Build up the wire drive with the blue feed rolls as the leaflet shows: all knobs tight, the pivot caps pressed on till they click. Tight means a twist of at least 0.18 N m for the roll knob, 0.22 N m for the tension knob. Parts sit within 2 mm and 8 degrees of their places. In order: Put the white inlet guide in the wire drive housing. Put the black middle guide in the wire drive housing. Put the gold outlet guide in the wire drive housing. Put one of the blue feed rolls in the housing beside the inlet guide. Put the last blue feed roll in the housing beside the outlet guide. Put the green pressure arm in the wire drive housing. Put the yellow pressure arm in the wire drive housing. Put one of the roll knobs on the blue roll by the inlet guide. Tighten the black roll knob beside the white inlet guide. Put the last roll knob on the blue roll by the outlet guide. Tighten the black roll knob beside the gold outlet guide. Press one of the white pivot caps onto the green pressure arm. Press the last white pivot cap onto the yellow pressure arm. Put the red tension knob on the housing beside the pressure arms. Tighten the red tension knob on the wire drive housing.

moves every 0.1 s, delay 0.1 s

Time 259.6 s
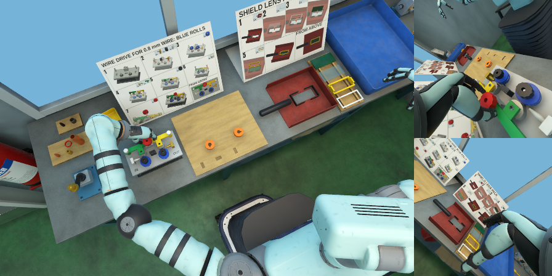C572 R632658339500600500458500591080t513490603i518589604m503589605e692662294 L442716320500600500405500469024t513486605i513436606m506463559e447679250

L499498498500447500500m499500502
L500498498501446500500i499500500
L501498499501446500500m500500501
L501498499501446500500e496485476
L501499499501446500500
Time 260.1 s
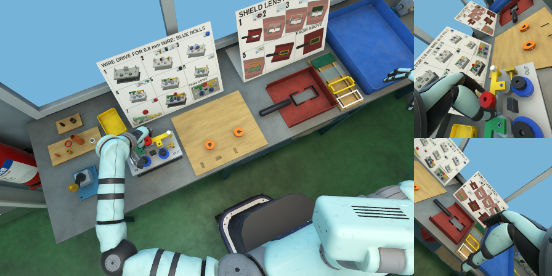C572 R631657339500600500458500591080t513490603i518589604m503589605e692661294 L442716320500600499470499404024t513486605i513435606m505463562e440676227

L501499499501446500500
L501498499501446500500
L500498499501445500500
L500498500500445501500
L500498500499446501500
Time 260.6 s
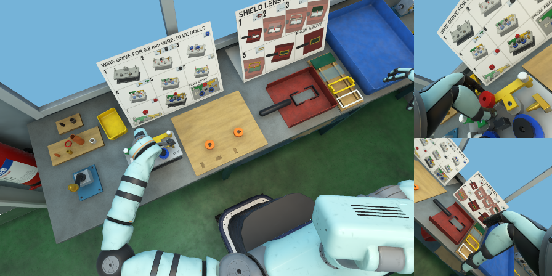C572 R631658339500600500458500591080t513490603i518589604m503589605e692662294 L442716320502600500566499425024t513486605i512435606m505463562e441671229

L500498500499446501500e514488544
L500498499499449501500
L500497498499459502500
L500497498498469501500
L501498499498474500500e516480524
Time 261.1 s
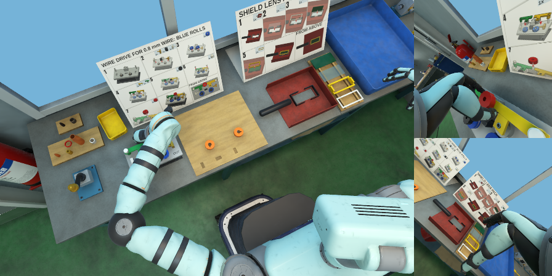C572 R632658339500600500458500591080t513490603i518589604m503589605e692661294 L442716320501600501600499509024t513486605i512435606m505463562e447666249

L501499499499477500500t500497500i500505500e521465524
L499497498500485501500t500494500i500507500
Li500507500e507488506
Lt500495499i501502499
Lt500495499
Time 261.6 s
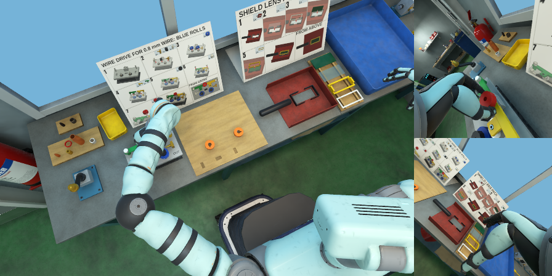C572 R632658339500600500458500591080t513490603i518589604m503589605e692662294 L442716320500600500591500541018t513482605i512439606m506463562e454654257

L500498499t500497499i501507498
Lt500492498i501514497m500500498
Lt501486497i502519496m500500497
L500498499500504500500t501484496i502520495
L501498499500522500500m500500497
L501499499500543499500t502483496i502518495m500500497
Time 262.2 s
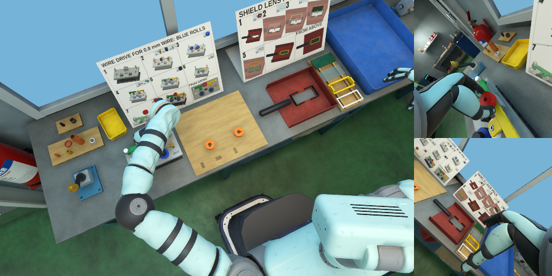C572 R631658339500600500458500591080t513490603i518589604m503589605e692662294 L442716320500600500592500539015t513480604i513442606m506463560e454654257

L501499499501553499500
L501499498501554500500t501484496m500500497
L501499499501554500500
L501499499501554499500
L501499499501555499500m500500498
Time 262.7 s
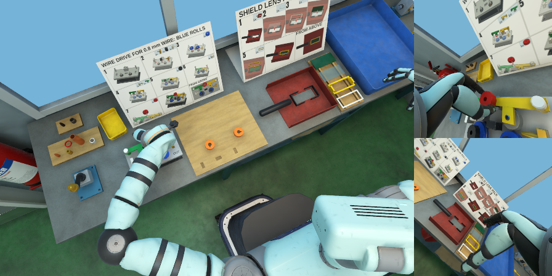C572 R631657339500600500458500591080t513490603i518589604m503589605e692662294 L442716320500600499587500450015t514479604i512441606m506463556e443660236

L501499499501555500500
L501499499501555499500
L501499499501554499500t501485496m500499499
L500499499501554499500
L500499500501554499500
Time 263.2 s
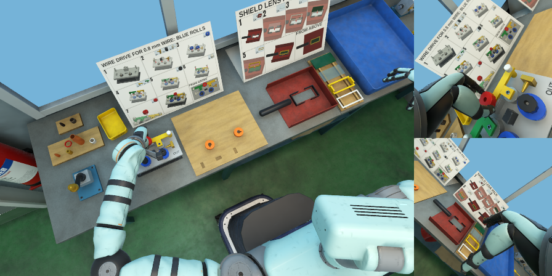C572 R631658339500600500458500591080t513490603i518589604m503589605e692662294 L442716320500600499502499400015t513479604i512441606m506463554e441665224

L501499500501554499500
L501499499500554500500e509516541
L501498499500553500500e514516551
L502498499500548500500t500488497i502514496e519519553
L502499499500531501500t500496499i501505499
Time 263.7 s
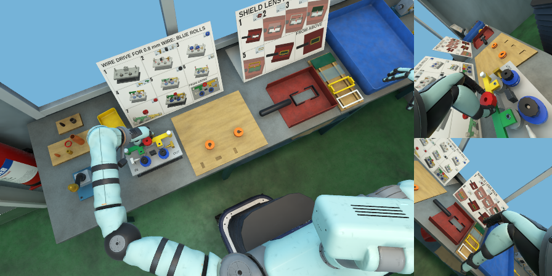C572 R631658339500600500458500591080t513490603i518589604m503589605e692662294 L442716320501600500416501446015t514480605i512442606m506462553e444675241

L501499499500514501500t499500500i500499500e510506519
L501499498499503501500t499501500i500498500
L501499498499494501500t499501500i500497500
L500499499499476501500t500501500i500497500e491508477
L500499499499459500500t500504500i500494500m500500501
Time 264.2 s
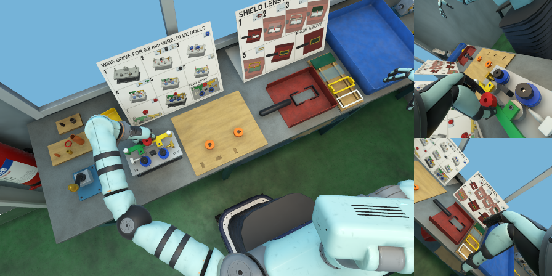C572 R632658339500600500458500591080t513490603i518589604m503589605e692662294 L442716320500600501405501468019t513483605i512440606m506462553e447679249

L499499498500450500500t500504500i501496500m500501504
L500498497501446500500m500502506
L500498498501445500500t499500500i501500500m500501506
L501498499501446500500i500501500m500500505
L501498500501446500500
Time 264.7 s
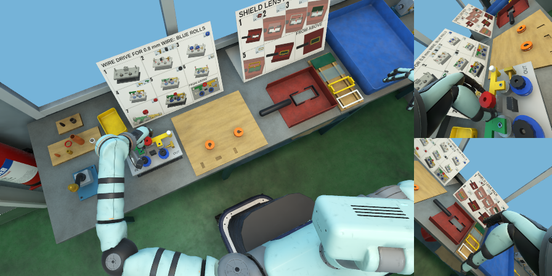C572 R631657339500600500458500591080t513490603i518589604m503589605e692662294 L442716320500600499467499406025t513487605i513435606m506464559e440677227

L501499500501446500500
L501498499501446500500m500500501
L500498499501446500500
L500498499500445501500
L500498500499445501500e509492539
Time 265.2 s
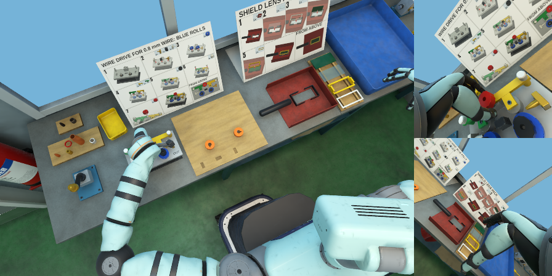C572 R632658339500600500458500591080t513490603i518589604m503589605e692661294 L442716320502600500563499422024t512486605i513436606m506463562e441671228

L500497500499445501500
L500497499499447502500e517483544
L500497499499457502500
L500496499499468502500
L500498498499473501500
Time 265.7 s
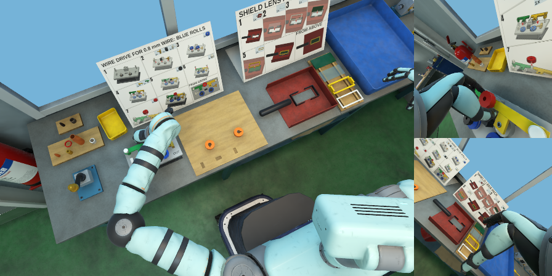C572 R632658339500600500458500591080t513490603i518589604m503589605e692662294 L442716320501600501600499507024t512486605i513436606m506463562e447664248

L500499498500476500500t500496500i500505500e517477522
L500498499500485500500t500494500i500506500e516474517
L499496499500493501500i500506500
Lt500495500i500501500
Lt500495500
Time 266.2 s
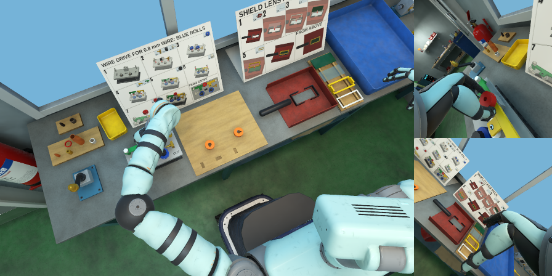C572 R632658339500600500458500591080t513490603i518589604m503589605e692661293 L442716320500600500591500541018t512482605i513439606m506463562e454655257

Lt501496499i501507499
Lt501490497i502514496m500500498
L500499499500507500500t501485495i502520494m500500497
L500499499500527499500t501484496
L501499499500546499500t501484496m500500497
L500498498501553500500e478511458
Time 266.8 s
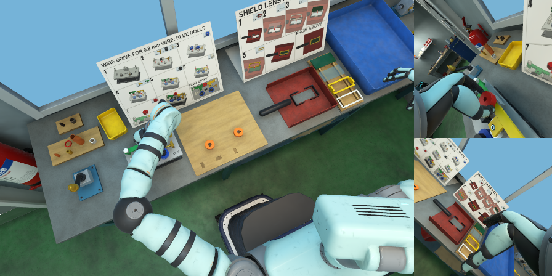C572 R632658339500600500458500591080t513490603i518589604m503589605e692661294 L442716320501600500597499524015t513479604i512441605m506463559e451656253

L500498498501554500500t501485496i503518495m500500497
L501499499501554500500
L501499499501555500500
L501498499501555499500m500500498
L501499499501555499500
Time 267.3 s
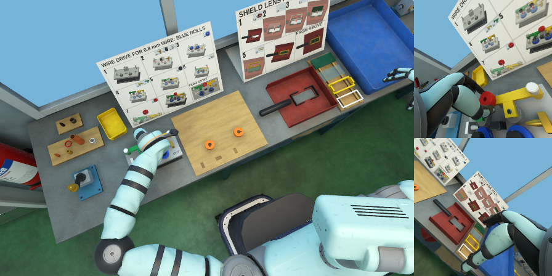C572 R631657339500600500458500591080t513490603i518589604m503589605e692662294 L442716320500600499572499430014t513479604i512441605m506463556e442662231

L501499499501554499500
L501499499501554499500t501485496m500499498
L500498499501554499500
L500498500501554500500
L501499500501554500500
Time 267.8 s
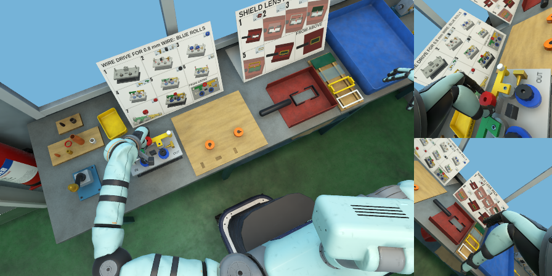C572 R631658339500600500458500591080t513490603i518589604m503589605e692662294 L442716320500600499477499403015t513479604i512441605m506462553e440667225

L501498499501554499500
L501498499500553500500e516518551
L502498500500546501500t500490498i502512498e520516552
L502499499500527501500t500498500i501503500
L501499498499510501500t499500500i500499500e508505516
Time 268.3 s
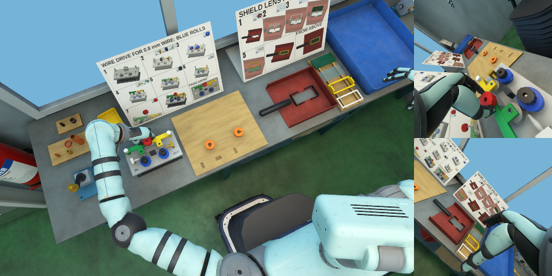C572 R631658339501600500458500591080t513490603i518589604m503589605e692662294 L442716320501600501407501464016t514480604i512442605m506462553e446678247

L500499498499501501500t499500500i499498500
L501499499499492501500t500501500i500498500
L500499499499473500500t500502500i500497500
L500499499499456500500t500503499i500496499
L500499497500448500500t500503499
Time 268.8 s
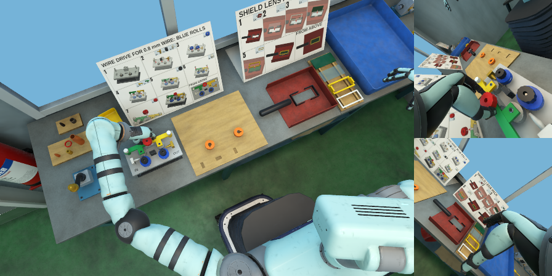C572 R632658339500600500458500591080t513490603i518589604m503589605e692662294 L442716320500600500411500454020t513484605i512439606m506462553e445680245

L500498497501446500500i500498500
L500498498501446500500t500501500m500501503
L501498500501446500500m500501506
L501498500501446500500m500501506
L501498500501446500500i501500500m499500505
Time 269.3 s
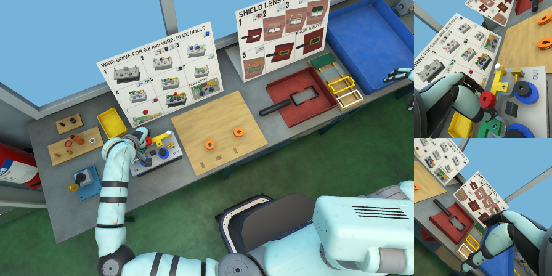C572 R632657339500600500458500591080t513490603i518589604m503589605e692661294 L442716320500600499490499400024t513486604i512435605m506463556e440673224

L501498499501446500500m499500504
L501498499501445500500
L500498499500445501500m500500502
L500498500499445502500
L500497500499445501500
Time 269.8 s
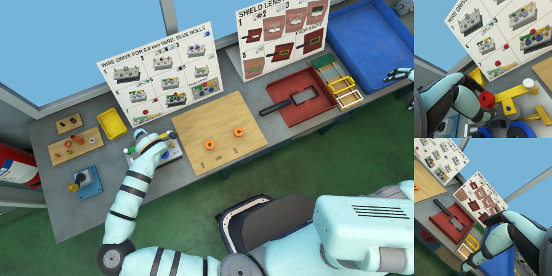C572 R631658339501600500458500591080t513490603i518589604m503589605e692661294 L442716320502600500580498440024t513486604i513435605m505464562e441669232

L500497500499449502500e517486543
L500497499499460502500
L500496499500470502500
L500498498500474501500e514488524
L500499498499476500500t500498500i500502500e520471525
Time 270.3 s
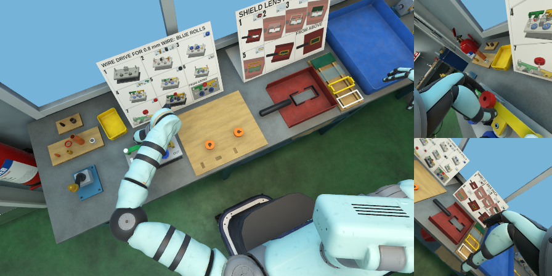C572 R632658339500600500458500591080t513490603i518589604m503589605e692661294 L442716320501600501598499518024t513486604i513435605m505464562e449663251

L499497499499484500500t500495500i500505500e517472516
L499495499500494501500
Lt500496500i500505500
Lt500496500i499500500
hold
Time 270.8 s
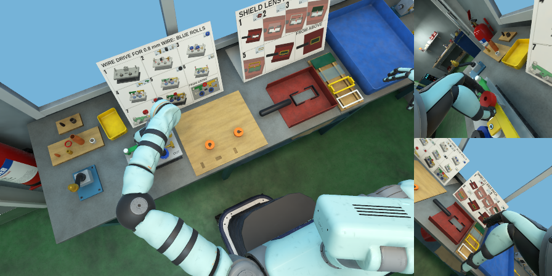C572 R632658339500600500458500591080t513490603i518589604m503589605e692661293 L442716320500600500591500541018t513482604i513438606m505464562e454654257

L500499499t500499500
Lt500496499i501508499
Lt501490498i502514497m500500497
Lt501485496i502518495
L500499499500502500500
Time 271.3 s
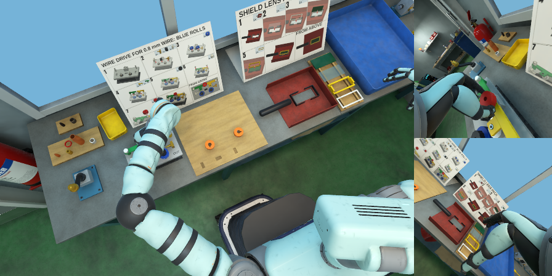C572 R632658339500600500458500591080t513490603i518589604m503589605e692661293 L442716320500600500591500541015t513480604i513440606m505464562e454654257

L500499499500520500500t501484496i502517496m500500497
L500499499501541500500
L500499498501552499500t501485496m500500497
L500499498501555499500m500500497
L500499499501555500500
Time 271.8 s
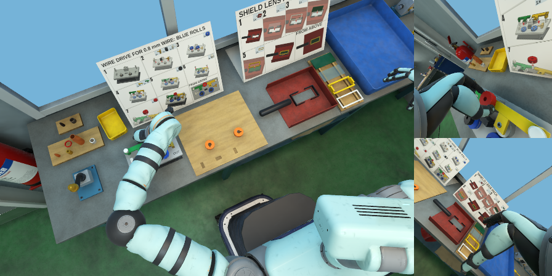C572 R632658339500600500458500591080t513490603i518589604m503589605e692661293 L442716320501600500600499491014t513479604i512440605m505463557e447658246

L500499499501554500500
L500499499501554500500i503517495m500499498e492504465
L501499500501555499500
L501499500501555499500
L500499499501554499500
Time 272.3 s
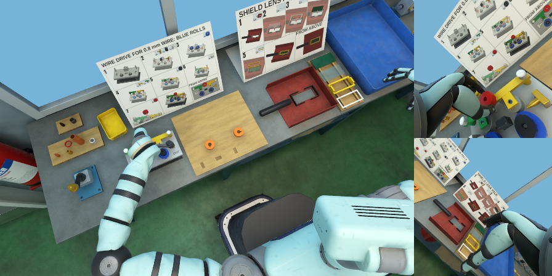C572 R631658339500600500458500591080t513490603i518589604m503589605e692661294 L442716320500600499543499410015t513479604i512440605m505463554e441662226

L500499499501554500500
L501499500501554500500
L501499500500554499500
L501499499500555499500
L502498500501554500500
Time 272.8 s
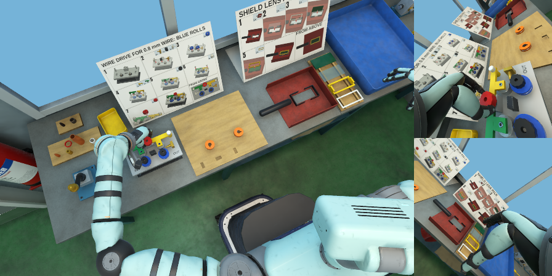C572 R631657339500600500458500591080t513490603i518589604m503589605e692661294 L441716320500600500446500416015t513479604i513441605m505462553e441671231

L502498500501550501500t501488497i501513497e519520553
L502499499500533501500t500495499i500505499
L502499498499515501500t499500500i500499500e510508522
L501499498t499501500i501498500
Lt499501500i501497500
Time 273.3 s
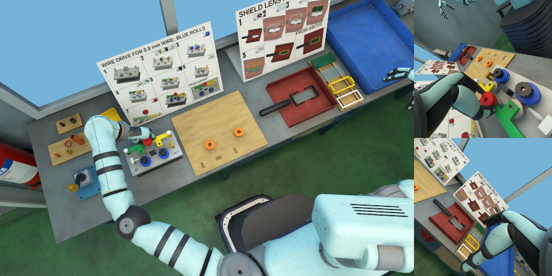C572 R631658339500600500458500591080t513490603i518589604m503589605e692662294 L442716320501600501404502472017t514481604i512441605m505462553e447679250

Lt499501500i500497500
Lt499502500i500497500
hold
hold
L500499498499476500500t500502500i500499500m500501503e490509478
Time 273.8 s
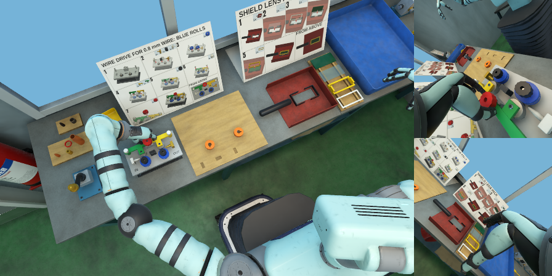C572 R632658339500600500458500591080t513490603i518589604m503589605e692661294 L442716320501600501404501472021t513484605i513437605m505462553e448679251

L500499498499452500500m500500505
L498498497500444500500m500500505
L498499498501443500500m500500505
L500499499501443500500m500501504
L501499500502447500500t500497500i500502500m500500504
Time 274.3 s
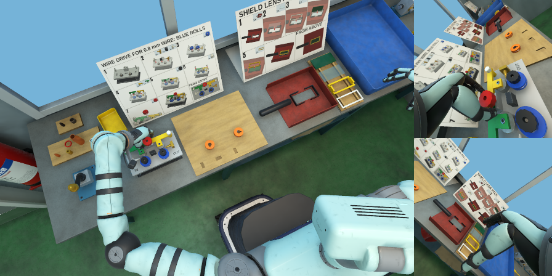C572 R631657339500600500458500591080t513490603i518589604m503589605e692662294 L441717320500600499451499413023t513485605i513436605m505463559e441680230

L501498500502467500500t500495500i500504500m500500502
Li500504500
Lt500495500i500504500
L500499499501503500500t500501500i500502500
L500499499500521500500t500487497i501511497m500500499
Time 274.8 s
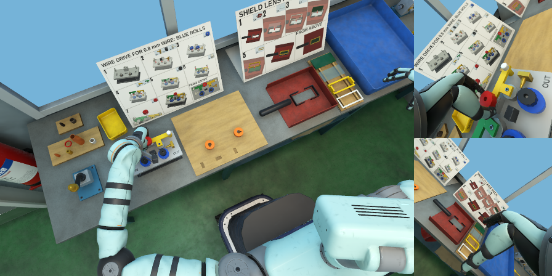C572 R632658339500600500458500591080t513490603i518589604m503589605e692661294 L441716320500600500500500400019t513483605i513439605m505463562e440675224

L501499500499540500500t502475492i503524492m500500497
L501499501500549500500t503467486i505533486
L502498501501551500500m500500497
L502498500501551500500t504468486i506532486m500500497
L503498500500547500500t504469487
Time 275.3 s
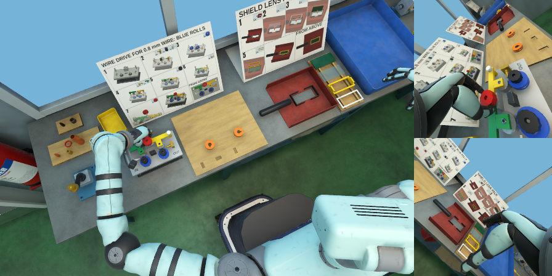C572 R631658339501600500458500591080t513490603i518589604m503589605e692662294 L441717321500600500436500423014t513479604i513441605m505463559e442681234

L503498500500530500500t503469487m500500497
hold
L503498497499502501500
Lt499468486m500500498
hold
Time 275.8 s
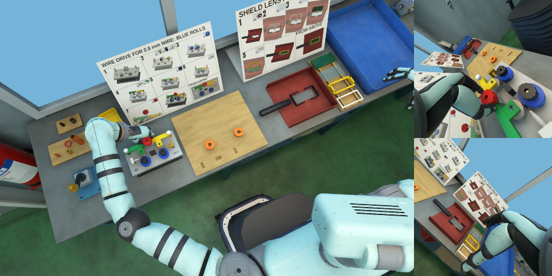C572 R631658339501600500458500591080t513490603i518589604m503589605e692662294 L441717321501600501409501459014t516479604i512442605m505463555e447681248

L501498497
L500498497t498475491i504524491
Lt499491498i501509498
Lt500501500i501500500m500500501
Lt500502500i500499500
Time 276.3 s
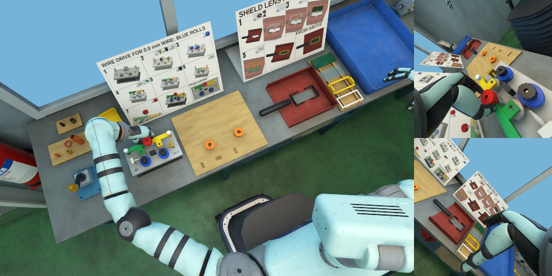C572 R632658339500600500458500591080t513490603i518589604m503589605e692662294 L441717321501600500409501459015t516479604i512441605m505463554e447681248

Lt500502500i500499500
Lt500502500i500499500
Lt500506500i501496500m500500501
Lt498505500i501495500m500500504
Li501495500m500500505
Lt497501500i500499500m500500505
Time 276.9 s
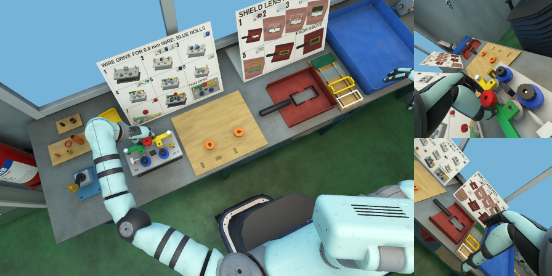C572 R632658339500600500458500591080t513490603i518589604m503589605e692662294 L441717321501600500409501459023t516485604i512435605m505463556e447681248

L500499499500497500500i500502500m500500504
L501499498500480500500i500502500
L501498497500462500500
L500498496500454500500
L500498497501452500500
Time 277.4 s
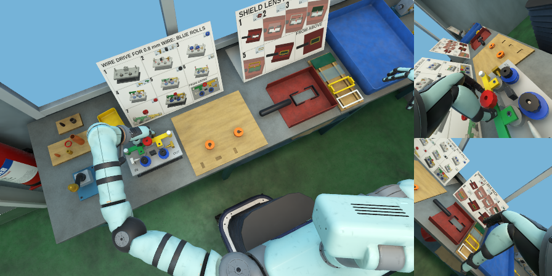C572 R631658339500600500458500591080t513490603i518589604m503589605e692662294 L441717321500600499424500435024t513486604i513435605m505463562e443682239

L501499498501452500500
L502499499501456500500t500497500i500502500
L501498499501472499500t500495500i500505500
hold
L500498499501499500500t500496500i500504500
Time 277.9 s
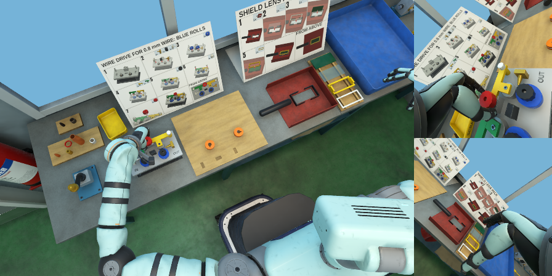C572 R632658339500600500458500591080t513490603i518589604m503589605e692661294 L441717320500600500492500400021t513484604i513437605m505463562e440676224

Lt500501500i500505500
Lt500494499i501506499
Lt501483496i502516496m500500498
Lt502474492i503523492m500500497
L501499499500503500500i503523492
L501499499500518500500t503474491i504525491m500500497
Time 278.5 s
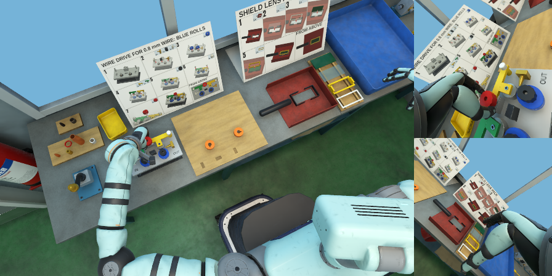C572 R631658339500600500458500591080t513490603i518589604m503589605e692662294 L441717320500600500493500400016t513481604i512441605m505463560e440675224

L501498500500534500500t503477493i504522493
L502499500500541500500t500484496i503517495m500500497
L503499500500543500500t499481494i504521493
L504498500500544500500t498478493i504525491m500500497
L505498499500542500500t498475491i505528489
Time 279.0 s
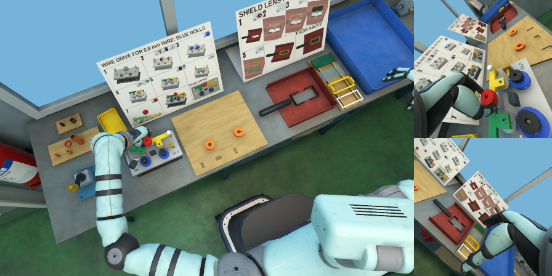C572 R631658339501600500458500591080t513490603i518589604m503589605e692662294 L440717321501600500440500420014t516479604i512441605m506463556e442681233

L505498498500527501500t497472489i506530487m500500498
L503498499500510501500t496468487i506532485m500499498
hold
Lt495467486
hold
